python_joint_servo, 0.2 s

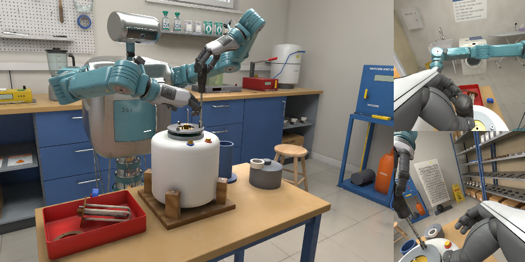R joints 99 16 -71 44 133 -75 -1, 596 -6 1090, -58 58 -57, 71 70 0, 45, tips 15 17 124, 21 77 126, 4 77 125. L joints 119 26 -78 53 138 -98 -15, 510 115 1202, -50 -18 -84, -34 94 0, 37, tips 16 -20 124, 21 -73 125, 4 -71 125. Torso joints 245. Base. Camera 1330 -410 1243, -82 51 -26, 52 85 3
right.servo_j([1.722, 0.271, -1.244, 0.761, 2.317, -1.302, -0.015])
right.gripper.move(0.045)
right.move_thumb(0.015, 0.017, 0.124)
right.move_index(0.021, 0.077, 0.126)
right.move_middle(0.004, 0.077, 0.125)
left.servo_j([2.071, 0.460, -1.359, 0.929, 2.407, -1.710, -0.269])
left.gripper.move(0.037)
left.move_thumb(0.016, -0.020, 0.124)
left.move_index(0.021, -0.073, 0.125)
left.move_middle(0.004, -0.071, 0.125)
torso.move(0.245)
base.move(0.000, 0.000, 0.000)

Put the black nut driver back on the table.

right.servo_j([1.719, 0.274, -1.244, 0.766, 2.317, -1.300, -0.016])
right.gripper.move(0.046)
left.servo_j([2.175, 0.588, -1.437, 1.257, 2.247, -1.488, -0.158])
left.gripper.move(0.035)
left.move_thumb(0.015, -0.021, 0.124)
left.move_index(0.021, -0.072, 0.125)
left.move_middle(0.003, -0.071, 0.125)
torso.move(0.246)
